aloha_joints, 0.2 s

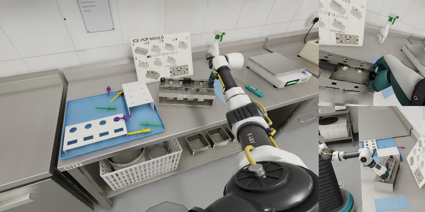R joints 37 50 52 35 -60 30, 503 -700 1039, 20 16 -97, 61 -79 0, 16, tips 15 25 124, 15 68 125, 7 43 74, -10 40 66, -21 39 59. Torso joints 456. Base. Head -34 45. Camera 59 -53 1562, 59 -40 -70, -56 -83 0
[0.643, 0.881, 0.909, 0.613, -1.045, 0.515, 0.17, 0.015, 0.025, 0.124, 0.015, 0.068, 0.125, 0.007, 0.043, 0.074, -0.010, 0.040, 0.066, -0.021, 0.039, 0.059, 0.456, 0.000, 0.000, 0.000, -0.595, 0.778]

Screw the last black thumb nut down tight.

[0.617, 0.905, 0.918, 0.646, -1.037, 0.510, 0.17, 0.016, 0.025, 0.124, 0.015, 0.068, 0.125, 0.006, 0.043, 0.074, -0.010, 0.040, 0.066, -0.021, 0.039, 0.059, 0.456, 0.000, 0.000, 0.000, -0.595, 0.778]
